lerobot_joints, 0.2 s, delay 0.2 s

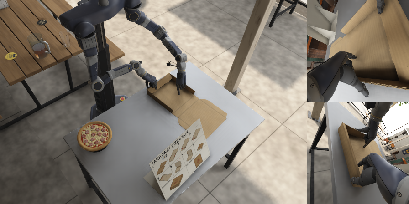R joints 23 23 -91 94 -9 -66 34, 394 61 892, 17 -13 -98, 79 61 5, 25, tips 16 24 127, 14 83 129, 6 44 71, -10 40 63, -21 39 57. L joints 52 46 -81 68 63 -52 -63, 554 232 870, 20 23 -95, -41 90 13, 78, tips 14 16 121, 17 -110 122, 6 -44 74, -10 -40 66, -21 -39 60. Torso joints 710. Base. Camera 1205 -977 2389, -37 49 -79, 77 64 4
{"right_j1.pos": 23.2, "right_j2.pos": 22.7, "right_j3.pos": -90.7, "right_j4.pos": 94.3, "right_j5.pos": -8.9, "right_j6.pos": -65.7, "right_j7.pos": 33.7, "right_grip.pos": 26, "right_thumb_x.pos": 15.6, "right_thumb_y.pos": 23.7, "right_thumb_z.pos": 126.7, "right_index_x.pos": 14.2, "right_index_y.pos": 82.9, "right_index_z.pos": 128.5, "right_middle_x.pos": 5.9, "right_middle_y.pos": 43.9, "right_middle_z.pos": 70.7, "right_ring_x.pos": -10.2, "right_ring_y.pos": 40.2, "right_ring_z.pos": 63.3, "right_little_x.pos": -21.0, "right_little_y.pos": 39.2, "right_little_z.pos": 56.8, "left_j1.pos": 51.9, "left_j2.pos": 45.8, "left_j3.pos": -80.9, "left_j4.pos": 68.3, "left_j5.pos": 63.1, "left_j6.pos": -52.0, "left_j7.pos": -62.8, "left_grip.pos": 81, "left_thumb_x.pos": 14.1, "left_thumb_y.pos": 16.5, "left_thumb_z.pos": 120.6, "left_index_x.pos": 17.1, "left_index_y.pos": -109.6, "left_index_z.pos": 122.4, "left_middle_x.pos": 6.3, "left_middle_y.pos": -43.5, "left_middle_z.pos": 74.1, "left_ring_x.pos": -9.6, "left_ring_y.pos": -39.9, "left_ring_z.pos": 66.0, "left_little_x.pos": -21.2, "left_little_y.pos": -39.0, "left_little_z.pos": 59.8, "t1.pos": 709.5, "forward.pos": 0.0, "left.pos": 0.0, "turn_left.pos": 0.0}

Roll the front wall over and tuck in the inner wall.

{"right_j1.pos": 4.6, "right_j2.pos": 22.5, "right_j3.pos": -78.2, "right_j4.pos": 89.2, "right_j5.pos": -17.0, "right_j6.pos": -78.9, "right_j7.pos": 51.0, "right_grip.pos": 44, "right_thumb_x.pos": 15.1, "right_thumb_y.pos": 9.1, "right_thumb_z.pos": 124.5, "right_index_x.pos": 15.8, "right_index_y.pos": 86.6, "right_index_z.pos": 122.0, "right_middle_x.pos": 5.9, "right_middle_y.pos": 42.9, "right_middle_z.pos": 73.7, "right_ring_x.pos": -10.2, "right_ring_y.pos": 41.1, "right_ring_z.pos": 65.2, "right_little_x.pos": -21.0, "right_little_y.pos": 39.2, "right_little_z.pos": 58.8, "left_j1.pos": 50.8, "left_j2.pos": 46.1, "left_j3.pos": -81.4, "left_j4.pos": 67.0, "left_j5.pos": 62.0, "left_j6.pos": -52.1, "left_j7.pos": -62.0, "left_grip.pos": 63, "left_thumb_x.pos": 16.1, "left_thumb_y.pos": 9.1, "left_thumb_z.pos": 124.3, "left_index_x.pos": 16.8, "left_index_y.pos": -98.8, "left_index_z.pos": 126.2, "left_middle_x.pos": 6.3, "left_middle_y.pos": -43.5, "left_middle_z.pos": 74.2, "left_ring_x.pos": -9.7, "left_ring_y.pos": -39.7, "left_ring_z.pos": 66.3, "left_little_x.pos": -21.0, "left_little_y.pos": -39.1, "left_little_z.pos": 59.9, "t1.pos": 708.9, "forward.pos": 0.0, "left.pos": -0.1, "turn_left.pos": 0.0}
